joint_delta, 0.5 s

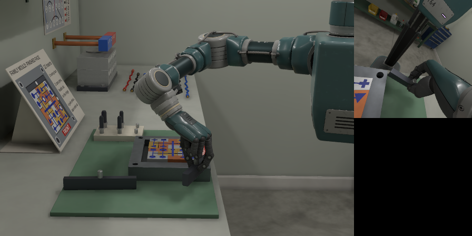R joints 88 21 -99 96 127 -86 -99, 372 36 940, -5 1 -100, -98 18 5, 10, tips 15 34 125, 23 59 125, 7 59 126, -9 40 58, -21 40 52. Torso joints 697. Base. Camera 162 1100 1382, 23 -93 -29, -97 -25 2

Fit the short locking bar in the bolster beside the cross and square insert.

R527658507520524522552490t504529488i498487495m498485493r499501499l500501499 T499 B500500500
